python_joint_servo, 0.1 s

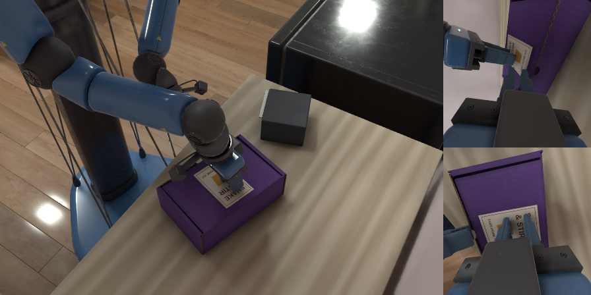R joints -21 16 75 12 -84 -64, 517 4 95, 6 24 -97, 99 -10 3, 26. L joints -50 -17 95 -62 -45 -12, 427 15 112, 88 -9 -47, -47 5 -88, 13. Torso joints 832. Base. Camera 896 -380 857, -46 44 -77, 71 71 -2
right.servo_j([-0.373, 0.286, 1.315, 0.207, -1.461, -1.113])
right.gripper.move(0.026)
left.servo_j([-0.873, -0.288, 1.656, -1.077, -0.779, -0.215])
left.gripper.move(0.013)
torso.move(0.832)
base.move(0.000, 0.000, 0.000)

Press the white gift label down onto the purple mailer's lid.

right.servo_j([-0.387, 0.239, 1.387, 0.204, -1.480, -1.086])
left.servo_j([-0.807, -0.379, 1.778, -1.029, -0.737, -0.302])
